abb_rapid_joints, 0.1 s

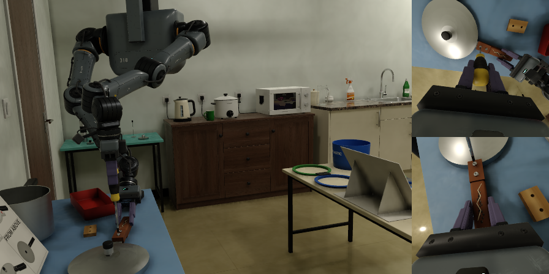R joints 46 -2 -114 50 2 -42 -77, 525 75 35, 69 17 -71, 23 -97 0, 34. L joints 57 -22 11 24 67 -67 60, 627 98 213, 0 0 -100, -92 -40 0, 29. Torso joints 628. Base. Camera 1608 592 513, -96 -20 -17, -20 98 -4
T_ROB_R: MoveAbsJ [46.0,-2.4,-113.9,49.5,1.7,-42.2,-76.8], vmax, fine, tool0;
T_ROB_R: g_MoveTo 34.2;
T_ROB_L: MoveAbsJ [56.8,-21.8,10.9,23.7,67.4,-67.2,60.3], vmax, fine, tool0;
T_ROB_L: g_MoveTo 28.5;
Set_torso [628.3];
Set_base [0.0,0.0,0.0];

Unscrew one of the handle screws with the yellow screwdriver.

T_ROB_R: MoveAbsJ [45.9,-2.4,-113.9,49.3,1.8,-42.0,-76.8], vmax, fine, tool0;
T_ROB_R: g_MoveTo 0.0;
T_ROB_L: MoveAbsJ [54.3,-20.9,4.5,27.7,66.8,-73.0,33.5], vmax, fine, tool0;
T_ROB_L: g_MoveTo 0.0;
Set_base [0.0,-0.1,0.0];
